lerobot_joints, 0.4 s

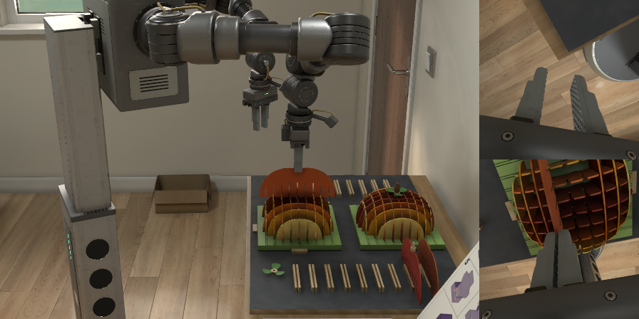R joints 93 35 -117 125 -67 -12 21, 401 -238 192, 0 0 -100, -41 -91 0, 1. L joints 90 15 -111 107 -69 -7 114, 453 115 185, 0 0 -100, -92 -40 0, 26. Torso joints 884. Base. Camera -353 -1663 888, 35 85 -39, 92 -39 -2
{"right_j1.pos": 92.9, "right_j2.pos": 34.6, "right_j3.pos": -117.5, "right_j4.pos": 125.1, "right_j5.pos": -67.0, "right_j6.pos": -12.5, "right_j7.pos": 21.4, "right_grip.pos": 1, "left_j1.pos": 89.6, "left_j2.pos": 15.3, "left_j3.pos": -111.4, "left_j4.pos": 106.9, "left_j5.pos": -69.5, "left_j6.pos": -6.6, "left_j7.pos": 114.0, "left_grip.pos": 24, "t1.pos": 883.8, "forward.pos": 0.0, "left.pos": 0.0, "turn_left.pos": 0.0}

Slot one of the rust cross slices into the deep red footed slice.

{"right_j1.pos": 87.6, "right_j2.pos": 34.1, "right_j3.pos": -118.5, "right_j4.pos": 120.9, "right_j5.pos": -64.6, "right_j6.pos": -16.6, "right_j7.pos": 17.6, "right_grip.pos": 0, "left_j1.pos": 89.6, "left_j2.pos": 15.3, "left_j3.pos": -111.4, "left_j4.pos": 106.9, "left_j5.pos": -69.5, "left_j6.pos": -6.5, "left_j7.pos": 113.9, "left_grip.pos": 24, "t1.pos": 883.6, "forward.pos": -0.1, "left.pos": 0.0, "turn_left.pos": 0.0}
